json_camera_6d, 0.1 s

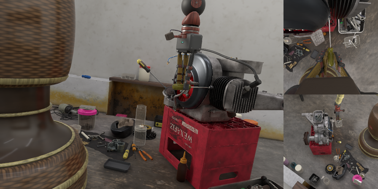R 157 -39 777, -8 98 19, 37 21 -91, 20. Camera 538, 10 -98 -18
{"arm": {"position": [0.157, -0.039, 0.777], "rotation": [0.926, 0.004, 0.377, 0.368, 0.206, -0.907], "gripper": 0.020}}

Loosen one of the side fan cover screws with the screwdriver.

{"arm": {"position": [0.157, -0.037, 0.777], "rotation": [0.925, 0.016, 0.379, 0.368, 0.207, -0.906], "gripper": 0.000}}
